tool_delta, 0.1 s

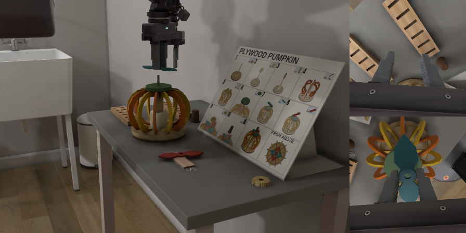R -45 165 1129, 0 100 0, -52 0 -85, 27. L -22 204 1405, 0 100 0, 96 0 -28, 40. Base. Camera 1146, 0 28 96, 100 0 0

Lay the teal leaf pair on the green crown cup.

R489490505500500507491 L500500500 B500500500
